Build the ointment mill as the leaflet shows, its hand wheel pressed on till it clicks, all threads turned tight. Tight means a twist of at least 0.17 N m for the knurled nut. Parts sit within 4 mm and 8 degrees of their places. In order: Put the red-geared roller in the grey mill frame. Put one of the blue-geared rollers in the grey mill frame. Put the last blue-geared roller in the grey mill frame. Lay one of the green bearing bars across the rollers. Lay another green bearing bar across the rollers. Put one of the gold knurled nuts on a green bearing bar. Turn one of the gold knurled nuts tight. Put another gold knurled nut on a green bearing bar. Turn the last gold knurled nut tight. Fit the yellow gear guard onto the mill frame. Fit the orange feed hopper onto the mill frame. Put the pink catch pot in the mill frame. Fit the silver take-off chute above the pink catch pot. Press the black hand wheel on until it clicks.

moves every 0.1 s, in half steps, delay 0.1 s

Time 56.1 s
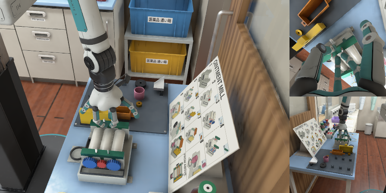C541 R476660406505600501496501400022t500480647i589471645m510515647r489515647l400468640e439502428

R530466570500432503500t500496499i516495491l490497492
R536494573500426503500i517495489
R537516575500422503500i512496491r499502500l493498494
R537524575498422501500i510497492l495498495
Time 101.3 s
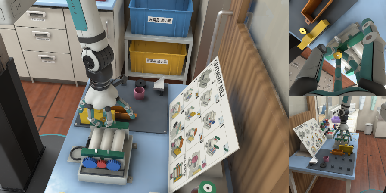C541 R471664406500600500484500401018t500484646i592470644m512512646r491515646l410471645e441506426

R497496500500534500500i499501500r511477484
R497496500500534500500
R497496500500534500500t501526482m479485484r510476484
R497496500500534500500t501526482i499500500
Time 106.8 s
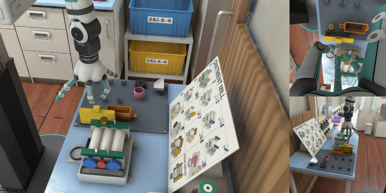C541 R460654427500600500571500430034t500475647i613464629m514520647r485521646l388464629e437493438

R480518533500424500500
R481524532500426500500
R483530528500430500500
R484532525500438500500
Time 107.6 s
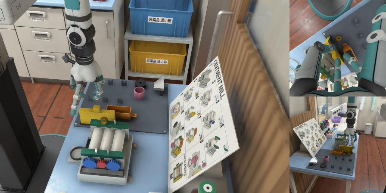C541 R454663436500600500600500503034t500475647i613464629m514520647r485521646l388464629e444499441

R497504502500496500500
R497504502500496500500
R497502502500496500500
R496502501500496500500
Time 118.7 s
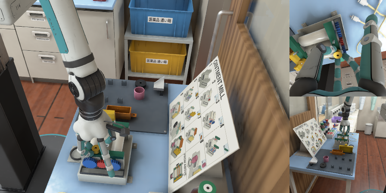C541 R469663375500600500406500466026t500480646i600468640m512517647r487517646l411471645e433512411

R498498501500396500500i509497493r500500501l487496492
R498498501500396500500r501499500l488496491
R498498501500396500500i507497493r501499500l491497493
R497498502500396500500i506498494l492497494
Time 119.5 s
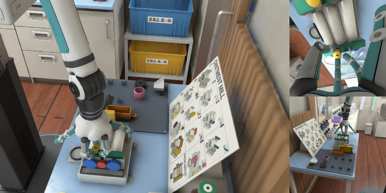C541 R469663375500600500541500409032t500476647i612464629m514519647r486519647l388464630e433512411

R498498501500396500500
R498498501500396500500
R497498502500396500500
R498498501500396500500
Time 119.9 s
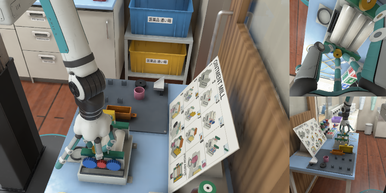C541 R469663375500600500593500463031t500476647i612464629m514519646r486519647l387464630e433512411

R498498501500396500500
R498498501500396500500
R498498501500398500500
R498498501500398500500
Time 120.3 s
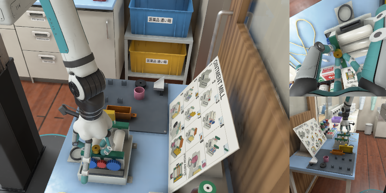C541 R469663375500600500596500529031t500476647i612464629m514519646r486519647l387464630e433512411

R497498502500396500500
R498500504500396500500
R498498501500396500500
R498498501500396500500
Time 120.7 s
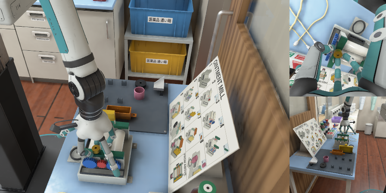C541 R469663375500600500540500592031t500476647i612464629m514519646r487519647l387464630e433512411

R498498501500396500500
R498498501500396500500
R498498501499422498500
R498498501499464498500
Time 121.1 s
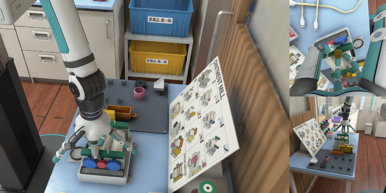C541 R469663375500600500466500594031t500476647i612464629m514519646r487519647l387464630e433512411

hold
hold
R498498501500504500500t500502500m499499500r501498500
Rt500505500m497496500r503496500
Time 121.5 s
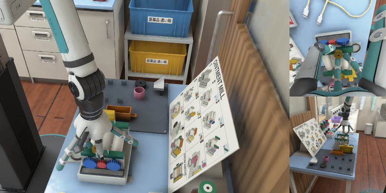C541 R469663375500600500459500591031t500476647i612464629m514519646r487519647l387464630e433512411

R497498502500504500500t500505500
R497498502500512500500t500505500m497496500r503496500
R498498501500546500500t500505500m497496500r503496500
R498498501500582500500t500502499m499498499r501498499
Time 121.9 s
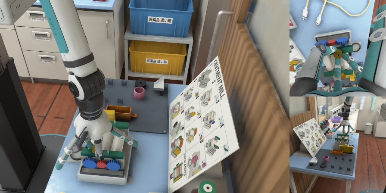C541 R469663375500600500467500594023t500481647i612464629m512516647r489516647l387464630e433512411

R498498501500600500500t500505497i498501502m496496497r503495497l501500501
R498498501500604500500t500509494i495501504m494493494r504492494l505501504
R498498501500604500500t500511494i494502505m493493495r505491495l508502506
R498496501500604500500i494502505m493493495l507502506
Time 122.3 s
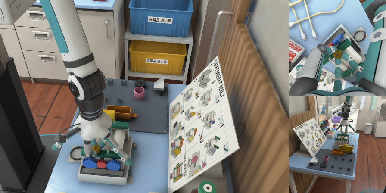C541 R469663375500600500539500592020t500482646i610464632m511514646r490515646l390464632e433512411

R498496501500604500500i494502505l506502505
R498496501500604500500i494502505l506502504
R498496501500604500500i494502504r504491495l506502505
R498496501499604498500i494502504l506502504
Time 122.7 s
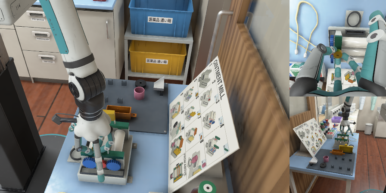C541 R469663375500600500592500539020t500482646i603466637m511514646r490515646l398467638e433512411

R498496501499604498500i494502504m494493496l506502504
R500496503500604500500i493502504l504501502
R500496503500604500500i493502504l503501502
R498496501500602500500i493502504l503501501
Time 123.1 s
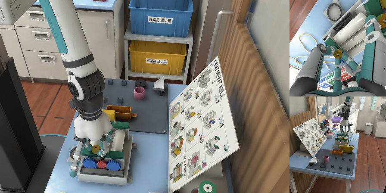C541 R469663375500600500593500464019t500482646i596469642m510514646r490514646l404469642e433512411

R498496501500602500500
R498496501500604500500
R498496501500604500500i498501501l504501502
R498496501499604498500
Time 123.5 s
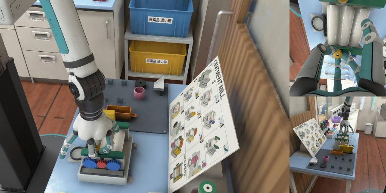C541 R469663375500600500543500410019t500482646i590470645m510514646r490514646l407470643e433512411

R500496503499604498500
R500496503500604500500
R498496501500604500500
R498496501500604500500
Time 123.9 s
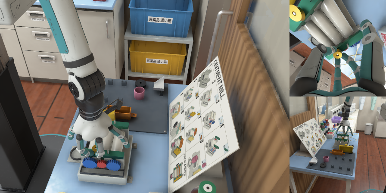C541 R469663375500600500468500405019t500482646i589471645m510515646r489514647l410470645e433512411

R500496503499604498500
R500496503499604498500
R498496501500604500500
R500496500500604500500
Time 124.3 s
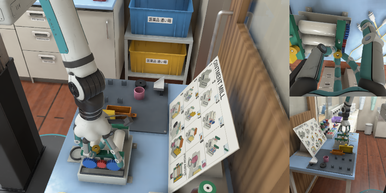C541 R469663375500600500411500455020t500483646i589471645m510515646r489515647l410470645e433512411

R500496500500604500500
R498496501500604500500
R498496501499602498500
R500496503499576498500
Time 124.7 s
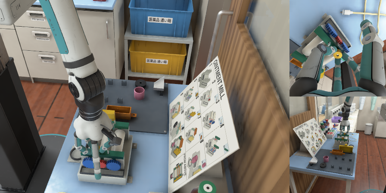C541 R469663375500600500404500529020t500483646i589471645m510515646r489515647l410470645e433512411

R501496502500536500500
hold
hold
R498496501t500507497m496494497r504493497
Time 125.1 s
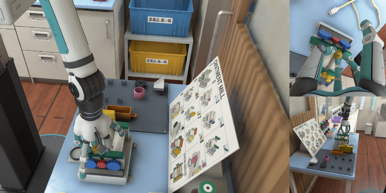C541 R469663375500600500415500553020t500483646i589471645m511515647r490515647l410470645e433512411

R498496501500488500500t500502499m499498499r501498499
R498496501500452500500t500499500m500501500r500501500
R498498501500416500500r500501500
R498498501500400500500t500499499m501500499r500501499
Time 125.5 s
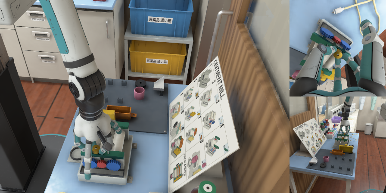C541 R469663375500600500403500522023t500481647i589471645m511517647r488516647l410470645e433512411

R497498502500396500500m501500499r500501499
R497498502502396499500t500497500m503502500r499502499
R497498502502396499500t500497500m503503500r498503500
R498498501499396498500r498502500
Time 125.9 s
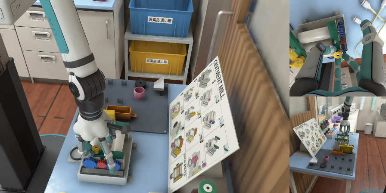C541 R469663375500600501414500448027t500479646i589471645m513518647r488518646l410470645e433512411

R498498501499396498500t500498500i509497495m501501500l491497495
R498498501500396500500i513496492l487496492
R497498502500396500500i516495490l484495489
R497498502500396500500i513496491l487496491
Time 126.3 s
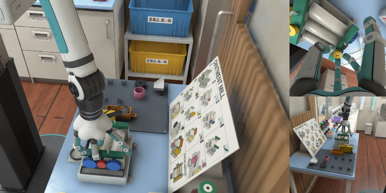C541 R469663375500600500475500403031t500477646i600468639m514519647r486519646l400467639e433512411

R498498501500396500500i510497492l490497492
R498498501500396500500i508497493l493498495
R498498501500396500500l495499496
R498498501500396500500
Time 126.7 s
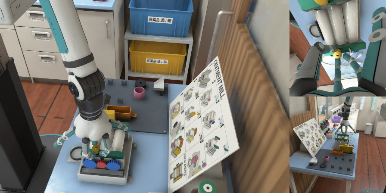C541 R469663375500600500541500409031t500477646i610464631m514519647r486519646l389464631e433512411

R498498501500396500500l499500499
R498498501500396500500
R498500501500396500500
R498500501500396500500l497499497
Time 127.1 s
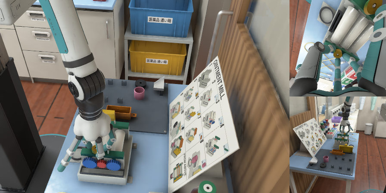C541 R469663375500600500596500472030t500477646i612463629m514519647r486519646l389464631e433512411

R498498501500398500500l497499497
R498496501500398500500
R498496501500396500500
R497498502500396500500
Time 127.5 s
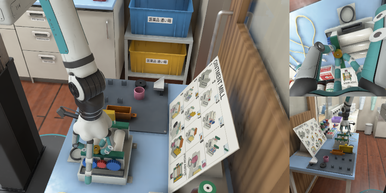C541 R469663375500600500588500547030t500477646i612463629m514519647r486518646l389464631e433512411

R498498504500396500500
R500500503500396500500
R498498501499396498500
R498498501500396497500
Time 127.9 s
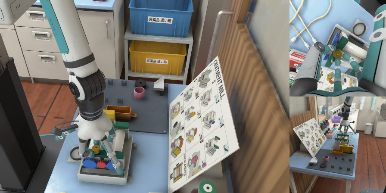C541 R469663375500600500531500595030t500477646i612463629m514519647r486519646l389464631e433512411

R498498501500396500500
R498498501500396500500
R498498501500422500500
R497498500500464500500
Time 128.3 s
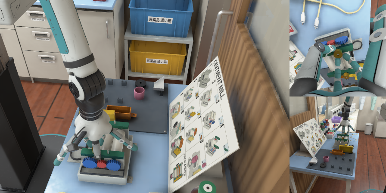C541 R469663375500600500466500594030t500477646i612463629m514519647r486519646l389464631e433512411

R497498502
hold
hold
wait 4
R497498502500502500500t500501500m499498500r501499500l499499498
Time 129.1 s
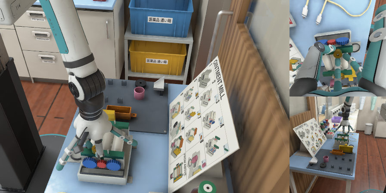C541 R469663375500600500459500591030t500477646i612463629m514519647r486519646l389464631e433512411

R497498502500504500500t500504500m497496500r503497500
R498498501499506498500
R498498501499512498500t500504500m497496500r503496500
R498498501500546500500t500499500m497496500r502496500
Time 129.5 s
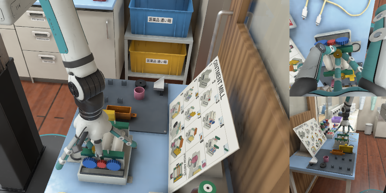C541 R469663375500600500464500593023t500480646i612463629m511516647r489516646l391464633e433512411

R498498501500582500500m500499500r502496500l496499496
R498498501500600500500t500502499m498498498r501499499
R498498501500602500500t500507497i498501502m496496496r502496497l497500498
R498498501500604500500t500511495i495502504m494493495r504493495l501501501
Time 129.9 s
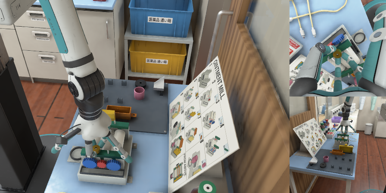C541 R469663376500600500529500596021t500480646i612463630m511514646r490515647l391464633e433512411

R498498501500604500500t500511495i494502505m494492495r505491495l504502503
R498496501500604500500i494502505l507502506
R498496501500604500500i494502505m494493496l506502505
R498498501500604500500i494502504l506502504
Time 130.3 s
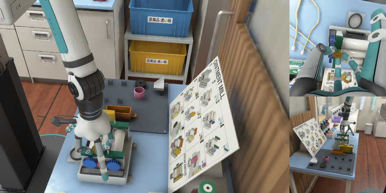C541 R469663375500600500588500548020t500482646i605466635m511514646r490515646l396466637e433512411

R498498501500602500500i494502504l505501504
R498496501500602500500i494502504m493493495
R497496502500604500500i494502504l505501503
R497498502500604500500i494502504l502501502
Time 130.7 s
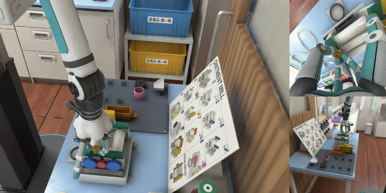C541 R469663375500600500597500474020t500482646i598468640m510514646r490515646l401468640e433512411

R497498502500604500500i494502504
R497496502500604500500i494502503l501501501
R497496502500604500500i494502503l501500500
R497498502500604500500l499500499
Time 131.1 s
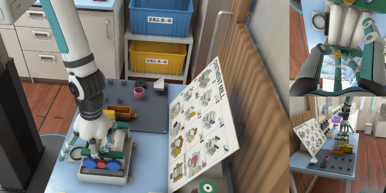C541 R469663375500600500551500414020t500482646i591470644m510514646r490515646l403469642e433512411

R497498502500604500500
R497496502500604500500m493493495r505492495l502501501
R497496502500604500500
R497496502500604500500
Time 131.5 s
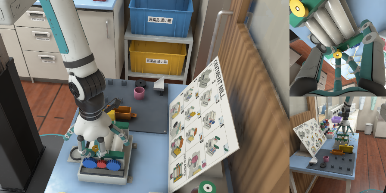C541 R469663375500600500486500401020t500482646i589471645m510514646r491515646l403469642e433512411

R498496504500604500500l503501502
R498496504500604500500
R498496504500604500500
R498496504500604500500
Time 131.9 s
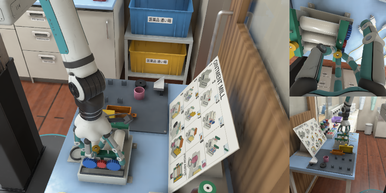C541 R469663375500600500421500438020t500482646i589471645m511514646r491516646l406470644e433512411

R498496504500604500500
R498496504500604500500
R498496504500602500500
R498496504500602500500
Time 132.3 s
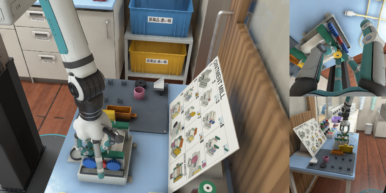C541 R469663375500600501402500520020t500482646i589471645m511514646r491515646l407470644e433512411

R500496503500578500500m492494495r503492496l499500499
R500496503500536500500
hold
Rl502500501
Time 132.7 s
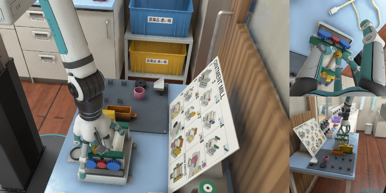C541 R469663375500600501415500553020t500482646i589471645m510514646r491515646l406470643e433512411

hold
Rt500504498m496497498r502496498l501500501
R500498503499496498500t500499500m501500500r500501500l499500499
R500498503499468498500
R500498503500430500500t500499500m500501500r499501500l499500499
R498498501500404500500m500501500
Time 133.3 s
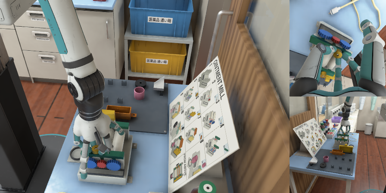C541 R469663375500600500408500538023t500480646i589471645m511516647r490517647l407470644e433512411

R498498501499396498500t500499500m501501500r499501500
R498498501499396498500t500497500m502502499r498502500
R498498501500396500500
R498498501500396500500t500499500i502500499l498500499
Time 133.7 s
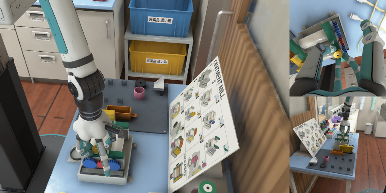C541 R469663375500600500404500473025t500479646i589471645m512517647r489517646l407470643e433512411

R497498502500396500500t500499500i512496494m501501500r498501500l490497494
R497498502500396500500i513496492l487496492
R498498501500396500500i513496492l488495491
R498498501499396498500i511496492r499500500l490496492
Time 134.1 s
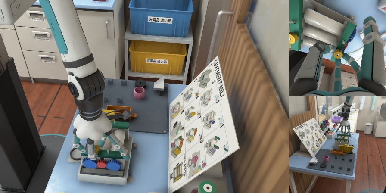C541 R469663376500600500458500409029t500477646i600468640m513519646r487519646l397467637e433512411

R498498501499396498500i511496492l493497493
R498498501500396500500i508497493l494498495
R498498501500396500500
R498498501500396500500i503499497
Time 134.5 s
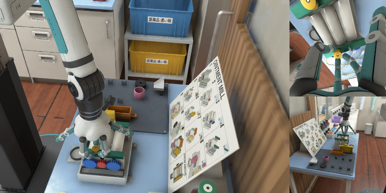C541 R469663375500600500534500406030t500477646i610464632m513519646r487519646l388464630e433512411

R498498501500396500500
R498498501500396500500
R497498502500396500500m502501501
R498498501500396500500i503499497
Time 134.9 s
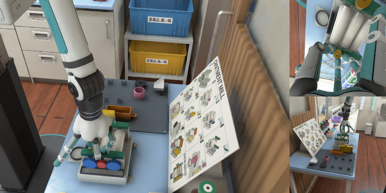C541 R469663375500600500590500456029t500477646i611464631m513518646r487519646l387463629e433512411

R498498501500398500500
R498498501499398498500
R498498501499396498500
R498498501500396500500
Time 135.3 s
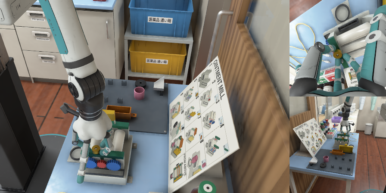C541 R469663375500600500595499530030t500477646i611464630m514519647r487519646l387463629e433512411

R498498501500396500500
R498498501500396500500
R498498501499396498500
R497498502499396498500
